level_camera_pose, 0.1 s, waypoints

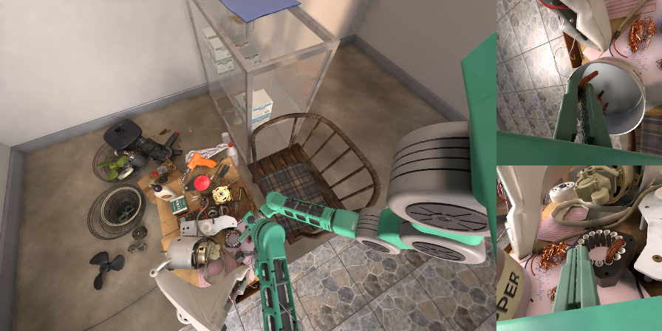R -46 828 -1, -68 30 -67, -70 0 71, 0. L 41 738 -98, -7 88 -47, 11 48 87, 7. Base. Camera 859, 0 91 42, 100 0 0
R488707250432530433430500571000 L510685226493588453511548587007 B500500500

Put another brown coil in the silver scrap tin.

R490709249433531433429500571000 L517702221491587452515549586000
